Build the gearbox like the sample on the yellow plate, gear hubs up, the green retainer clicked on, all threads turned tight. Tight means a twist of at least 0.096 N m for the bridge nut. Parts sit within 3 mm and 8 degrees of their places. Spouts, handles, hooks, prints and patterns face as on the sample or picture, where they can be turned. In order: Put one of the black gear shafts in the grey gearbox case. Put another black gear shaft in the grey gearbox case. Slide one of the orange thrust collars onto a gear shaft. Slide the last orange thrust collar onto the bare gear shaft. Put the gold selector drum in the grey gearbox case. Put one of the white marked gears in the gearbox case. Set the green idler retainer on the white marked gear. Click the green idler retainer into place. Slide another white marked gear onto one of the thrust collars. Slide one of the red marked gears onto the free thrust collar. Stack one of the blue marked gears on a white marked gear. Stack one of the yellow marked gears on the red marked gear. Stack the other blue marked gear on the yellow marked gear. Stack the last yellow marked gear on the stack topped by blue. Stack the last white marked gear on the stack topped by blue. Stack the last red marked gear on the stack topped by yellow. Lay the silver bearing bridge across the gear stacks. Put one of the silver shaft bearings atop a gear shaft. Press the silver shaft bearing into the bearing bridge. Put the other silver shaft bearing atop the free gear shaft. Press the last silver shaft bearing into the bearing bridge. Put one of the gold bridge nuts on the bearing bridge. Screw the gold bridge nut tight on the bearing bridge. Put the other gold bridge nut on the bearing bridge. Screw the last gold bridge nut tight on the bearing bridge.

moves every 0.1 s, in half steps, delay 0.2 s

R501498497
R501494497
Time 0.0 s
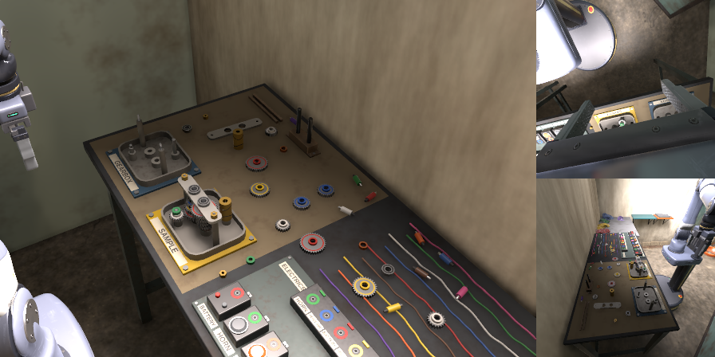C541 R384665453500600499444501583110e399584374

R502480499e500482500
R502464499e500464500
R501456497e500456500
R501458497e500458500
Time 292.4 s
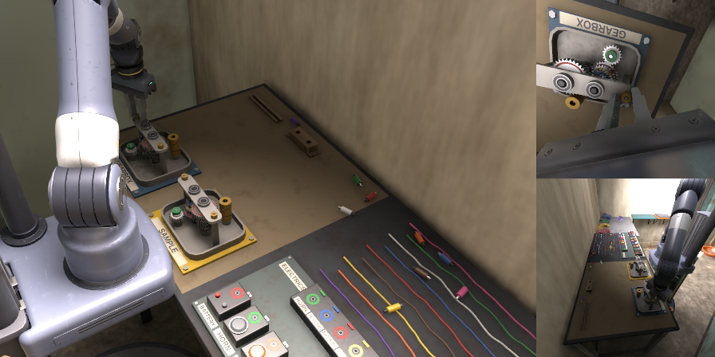C541 R417707541500600499403500526022e421592479

R502498499500394500500
R502498499500392500500
R501500497500392500500
R501500497500394500500
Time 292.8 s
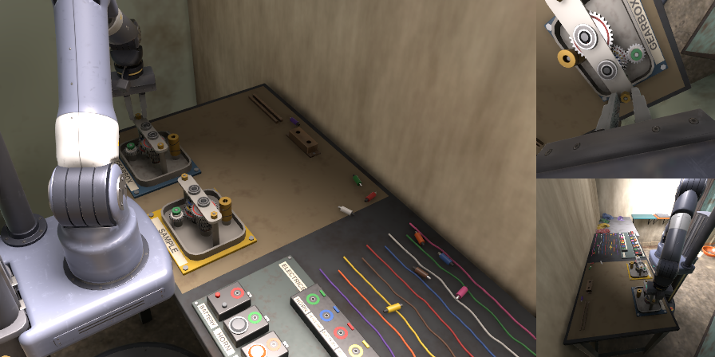C541 R417707542500600499415500448022e421592479

R499498498500394500500
R499498498500392500500
R501498497500394500500
R502498499500394500500
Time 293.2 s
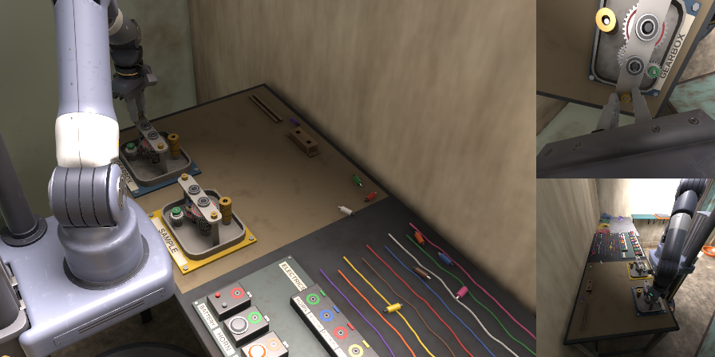C541 R417707541501600499479499402022e421592479

R502498499500392500500
R501500497500398500500
R501500497500438500500
hold
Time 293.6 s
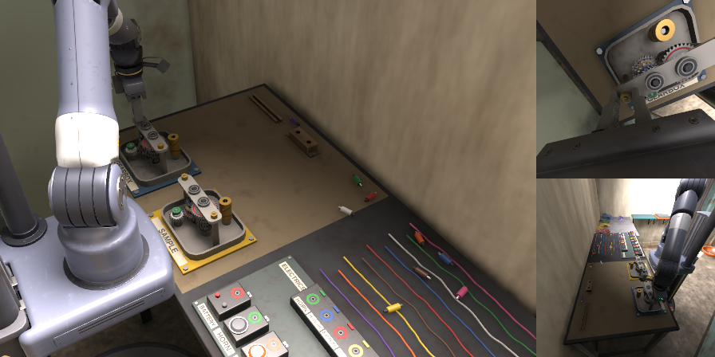C541 R417707542501600499555499416022e421592479

hold
R499498498500500500478
hold
hold
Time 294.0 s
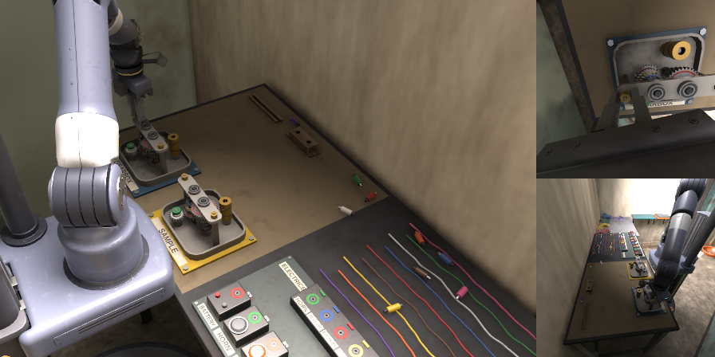C541 R417707541501600499569499428022e421592479

hold
R501498497500508500500
R501498497500544500500
R501498497500584500500
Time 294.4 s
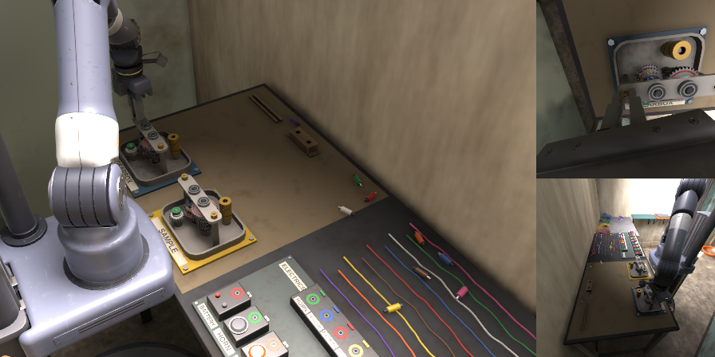C541 R417707542501600499569499427013e421592479

R501498497500604500500
R501498497500608500500
R501498497500606500500
R501498497500608500500
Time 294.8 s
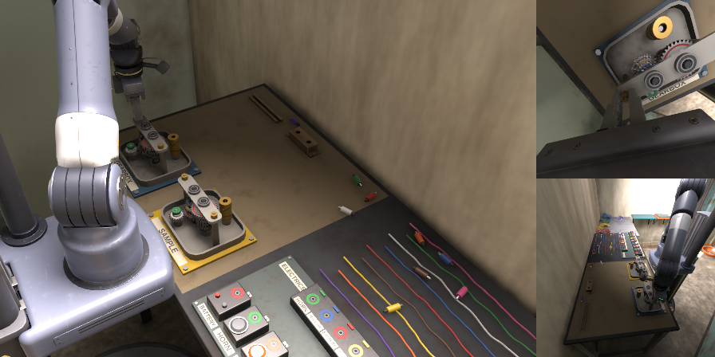C541 R417707542501600499514499401013e421592480

R501498497500608500500
R501498497500608500500
R501498497500608500500
R501498497500608500500
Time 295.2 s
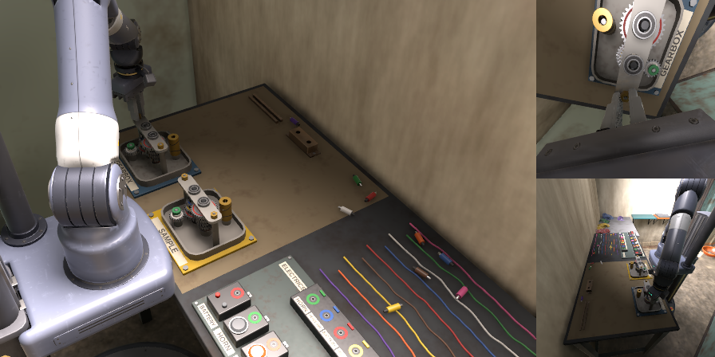C541 R417707542500600499438500421013e421592480

R501498497500608500500
R501498497500608500500
R501498497500606500500
R501498497500606500500
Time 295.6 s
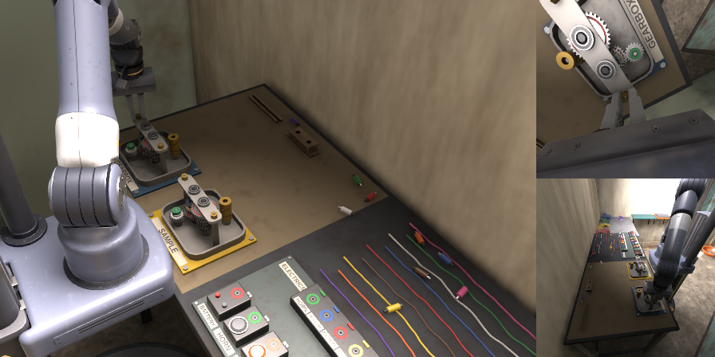C541 R417707542500600499400500491013e421592480

R501498497500608500500
R501498497500606500500
R501498497500606500500
R501498497500608500500
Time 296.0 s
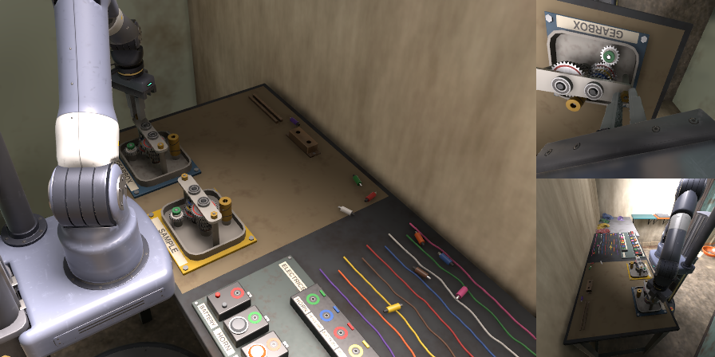C541 R417707542500600499424500565013e421592480

R501498497500608500500
R501498497500608500500
R501498497500608500500
R501498497500608500500
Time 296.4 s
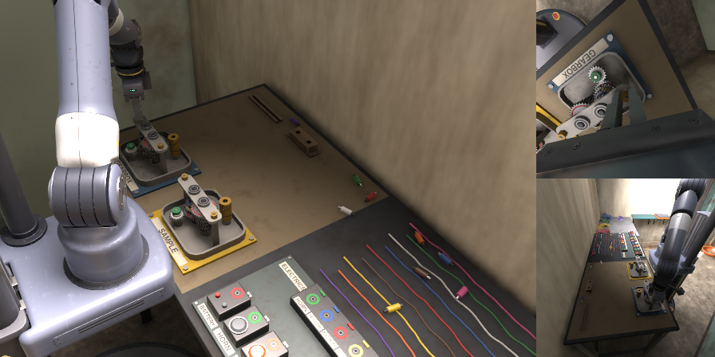C541 R417707542500600500494500600013e421592479

R501498497500606500500
R501498497500606500500
R501498497500608500500
R501498497500600500500
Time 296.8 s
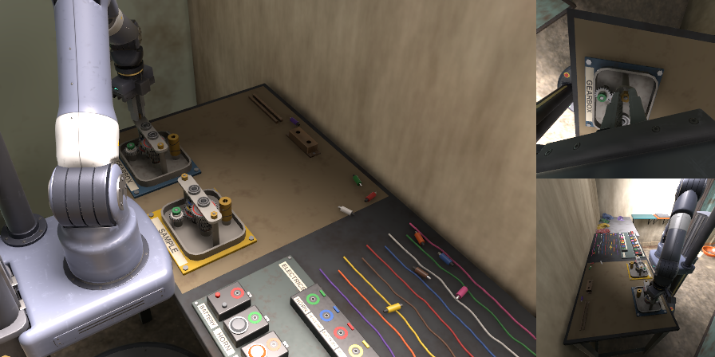C541 R417707542500600500568500574013e421591479

R501498497500562500500
hold
R501498497500504500500
hold
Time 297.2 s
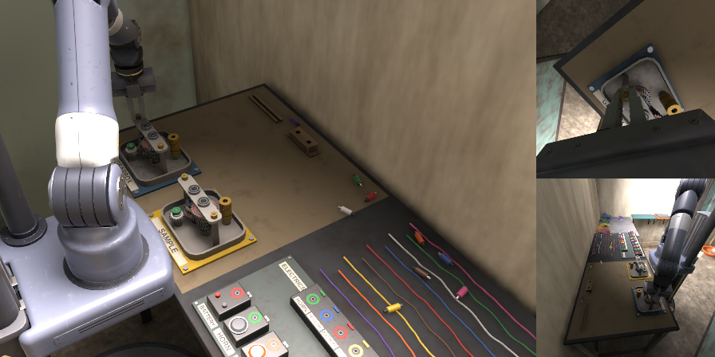C541 R417707542500600500597500524013e421591479

hold
R501498497500500500510
R501498497500500500509
hold
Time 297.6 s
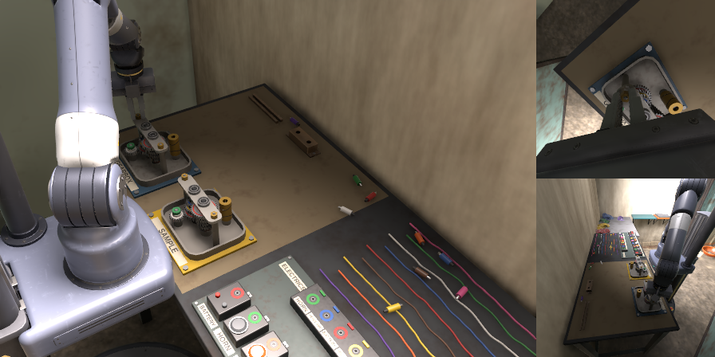C541 R417707541500600500597500524015e421591479

hold
R500500500500492500500
R500500500500454500500
R501498497500416500500
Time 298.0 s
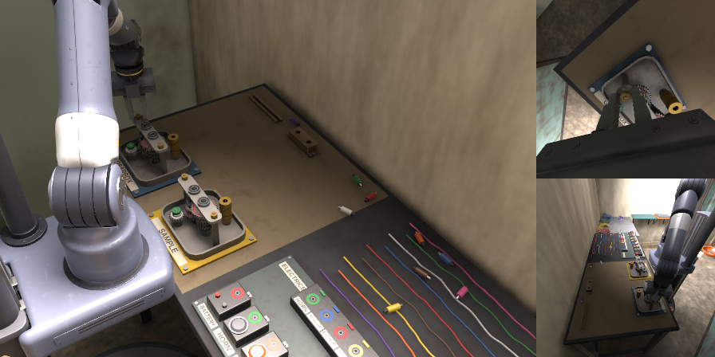C541 R417707542500600500597500526022e421592479

R501498497500398500500
R501498497500392500500
R499500498500394500500
R499498498500392500500
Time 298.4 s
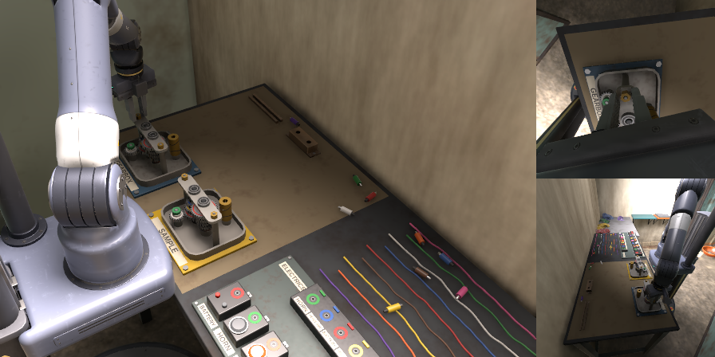C541 R417707541500600499557500582022e421592479

R501498497500390500500
R502498499500392500500
R502500499500394500500
R501500497500392500500
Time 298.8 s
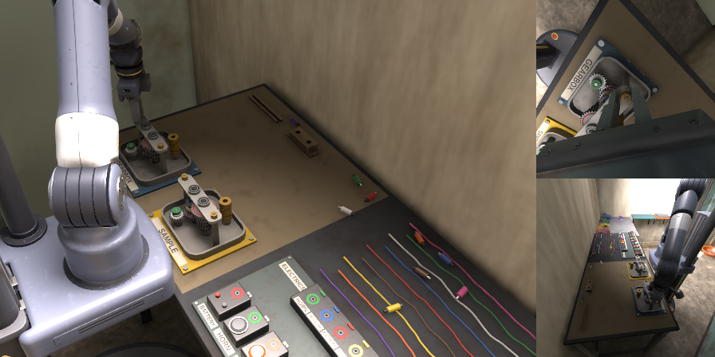C541 R417707541501600500480501598022e421592479

R501498497500394500500
R499498498500394500500
R499498498500392500500
R501498497500392500500
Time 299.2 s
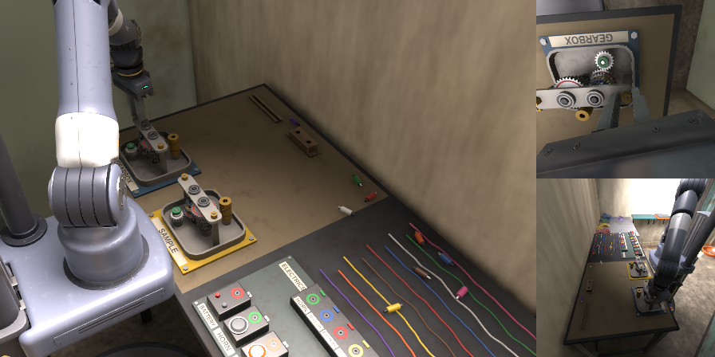C541 R417707541500600500416501554022e421591479

R502498499500394500500
R502500499500392500500
R501500497500392500500
R501498497500394500500
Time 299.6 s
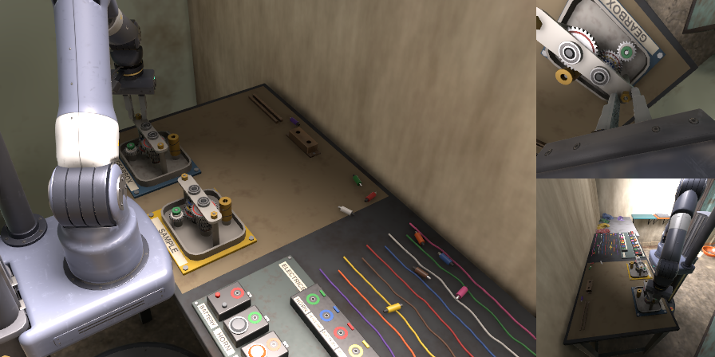C541 R417707542500600500403500476022e421592479

R501498497500394500500
R499498498500394500500
R499500498500392500500
R502500499500394500500
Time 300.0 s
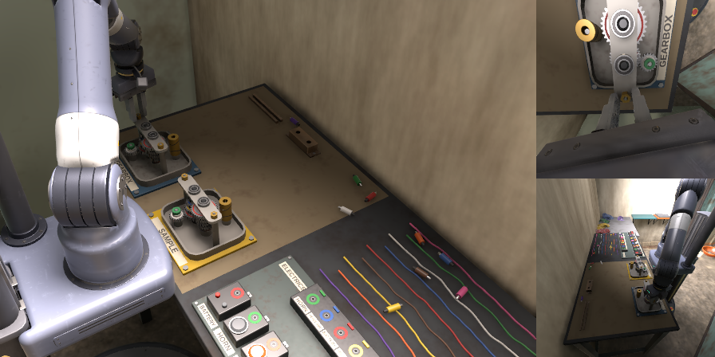C541 R417707541500600499450500413022e421591479

R502498499500392500500
R501498497500392500500
R501498497500392500500
R501498497500398500500
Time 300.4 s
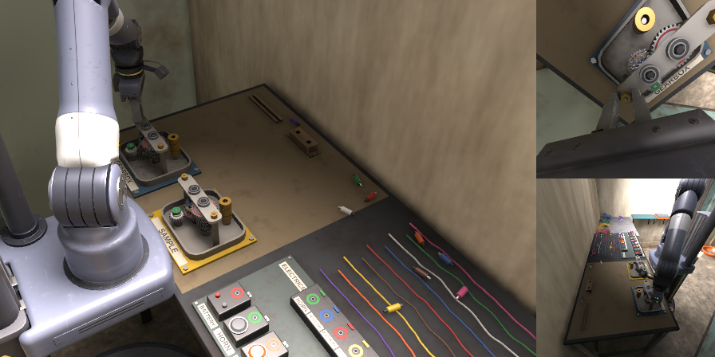C541 R417707542500600499528499404022e421592480

R499498498500438500500
hold
hold
R502500499500500500478
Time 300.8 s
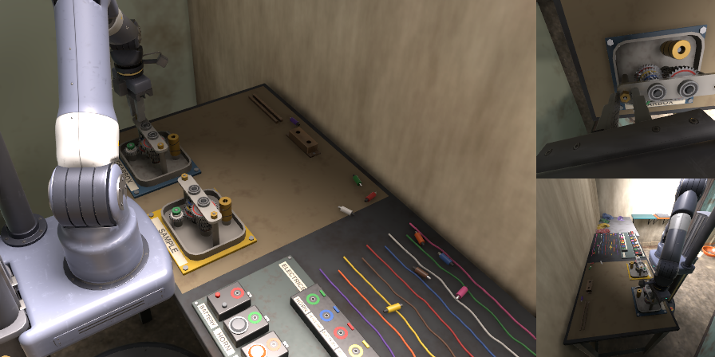C541 R417707541500600499569499428022e421592480

hold
R501498497
hold
R501498497500508500500
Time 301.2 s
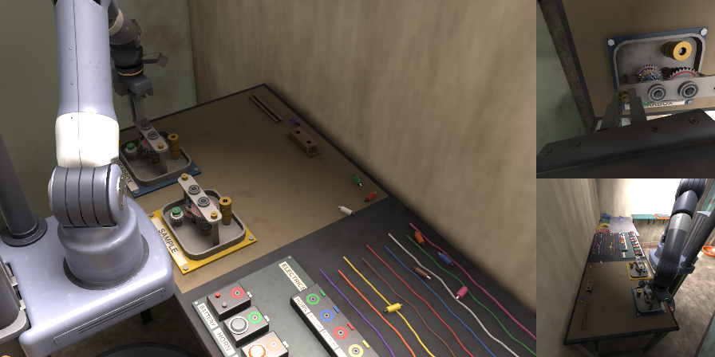C541 R417707542500600499570499428013e421592480

R501498497502546499500
R501498497502584499500
R501498497500602500500
R501498497500608500500
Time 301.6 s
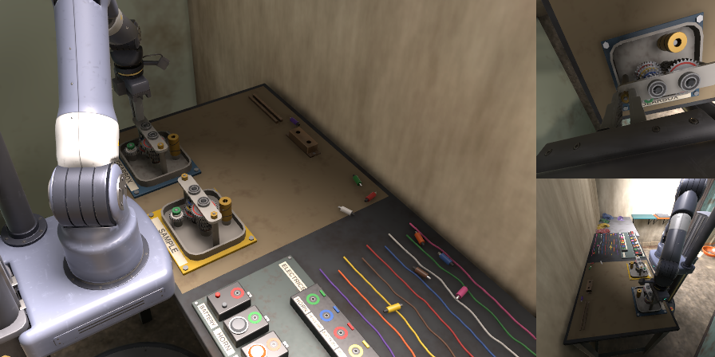C541 R417707542501600499551499414013e421592480

R501498497500608500500
R501498497500606500500
R501498497500608500500
R501498497500608500500
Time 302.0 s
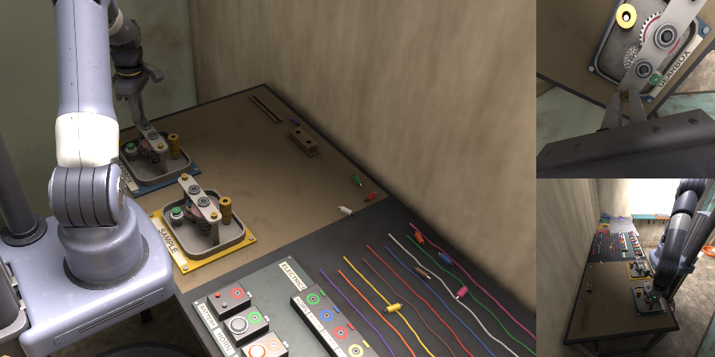C541 R417707542500600499464499407013e421592480

R501498497500606500500
R501498497500608500500
R501498497500608500500
R501498497500606500500
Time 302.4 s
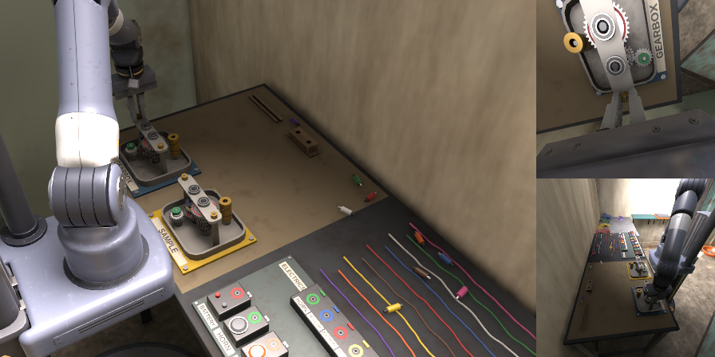C541 R417707542500600499408500461013e421592480

R501498497500606500500
R501498497500608500500
R501498497500608500500
R501498497500608500500
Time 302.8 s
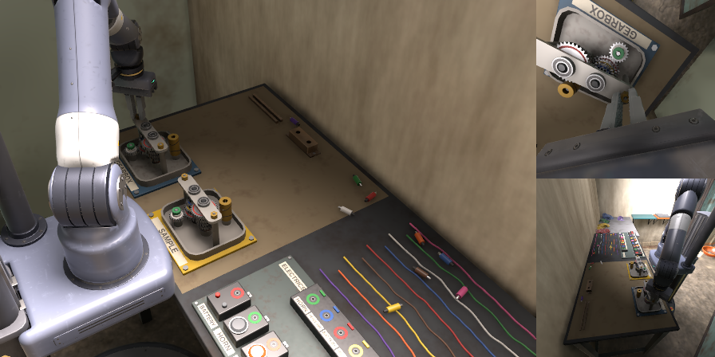C541 R417707542500600499408500539013e421592480

R501498497500608500500
R501498497500606500500
R501498497500608500500
R501498497499608498500
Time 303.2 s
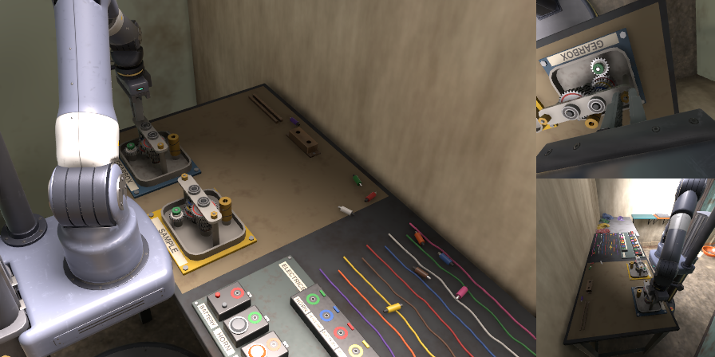C541 R417707542500600500465500594013e421592480

R501498497499606498500
R501498497500600500500
R501498497500564500500
R501498497500524500500
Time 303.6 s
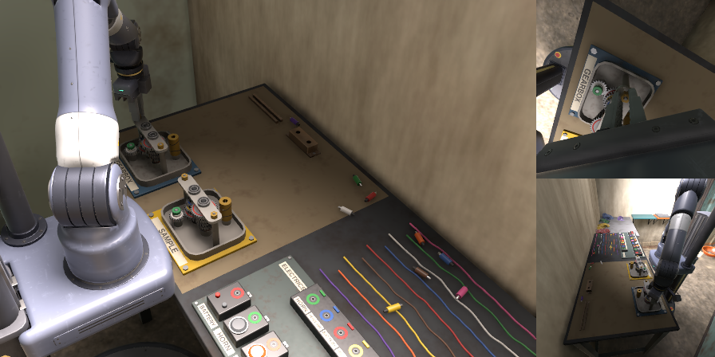C541 R417707542500600499540500592013e421592480

hold
hold
R501498497500502500510
R501498497500502500509
hold
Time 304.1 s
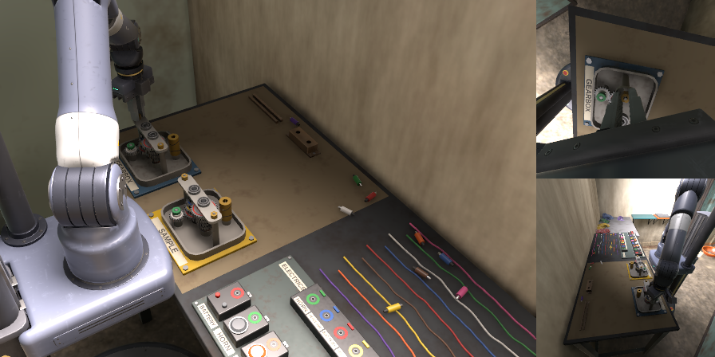C541 R417707542500600499549500587013e421592480

hold
hold
hold
R501484497
R502464499500500500528
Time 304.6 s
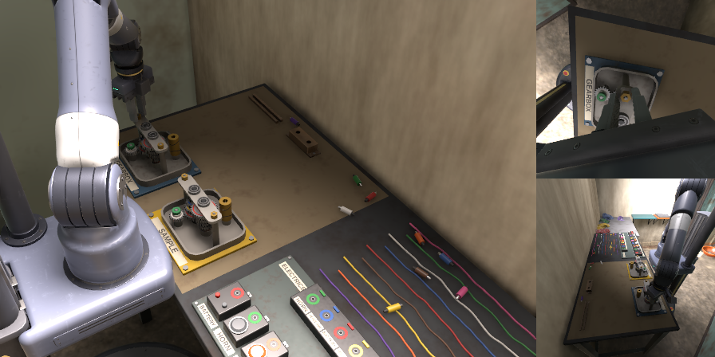C541 R417707541500600499550500587022e421592480

R508434502
R515412508
R528406514
R538414520
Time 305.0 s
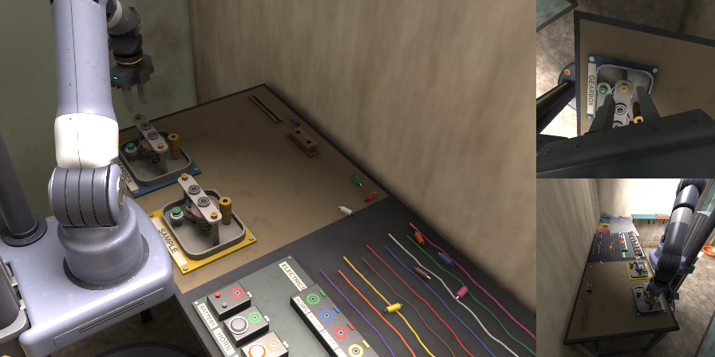C541 R418694543500600499550500587045e422587474

R533438519
R523462513
R510482506
hold
